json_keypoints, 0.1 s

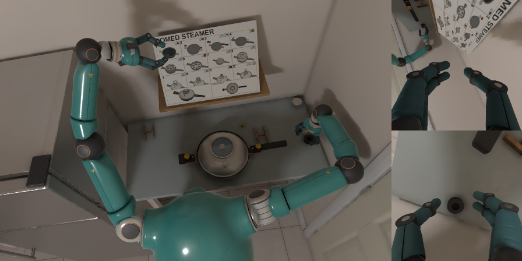R 410 -561 930, 6 8 -100, 86 51 9, 61, tips 0 -39 145, 12 38 146, -12 39 147. L 483 16 1555, 33 -81 -48, 89 10 44, 26, tips 0 22 146, 12 -21 147, -12 -21 147. Base. Camera -227 -95 2178, 53 5 -85, -11 -99 -12
{"right": {"points": [402.5, -570.7, 1049.4, 375.2, -581.8, 926.3, 444.3, -541.0, 933.6], "thumb": [0.0, -39.2, 145.4], "index": [11.5, 38.3, 146.4], "middle": [-11.5, 38.6, 146.9]}, "left": {"points": [443.4, 113.1, 1613.5, 503.6, 18.1, 1565.7, 462.5, 13.6, 1545.2], "thumb": [0.0, 22.2, 145.6], "index": [11.5, -20.9, 146.8], "middle": [-11.5, -21.0, 146.6]}, "base": [0.0, 0.0, 0.000]}

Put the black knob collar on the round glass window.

{"right": {"points": [425.9, -594.9, 1022.8, 390.1, -605.8, 901.8, 466.6, -579.2, 903.9], "thumb": [0.0, -39.4, 145.4], "index": [11.5, 39.0, 146.4], "middle": [-11.5, 39.0, 147.0]}, "left": {"points": [443.4, 113.1, 1613.5, 503.8, 18.1, 1565.7, 462.4, 13.6, 1545.1], "thumb": [0.0, 22.3, 145.6], "index": [11.5, -20.8, 146.8], "middle": [-11.5, -20.6, 146.5]}}
